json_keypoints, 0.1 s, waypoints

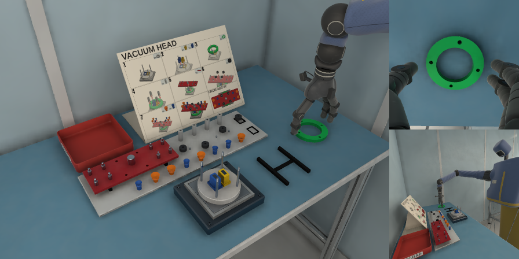R 750 -514 41, 0 0 -100, 6 -100 0, 128, tips 0 -76 176, 15 75 178, -15 74 178. Base. Camera 101 261 755, 70 -35 -63, -45 -89 0
{"arm": {"points": [750.2, -513.9, 161.3, 745.1, -439.6, 41.6, 754.3, -587.4, 41.1], "thumb": [0.0, -76.1, 176.4], "index": [15.2, 74.7, 178.5], "middle": [-15.2, 74.2, 178.2]}, "base": [0.0, 0.0, 0.000]}

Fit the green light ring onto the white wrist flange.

{"arm": {"points": [749.2, -515.5, 154.8, 744.4, -441.1, 35.0, 753.6, -589.4, 34.7], "thumb": [0.0, -75.6, 176.5], "index": [15.2, 75.0, 178.4], "middle": [-15.2, 74.6, 178.2]}, "base": [-0.4, 0.6, 0.000]}
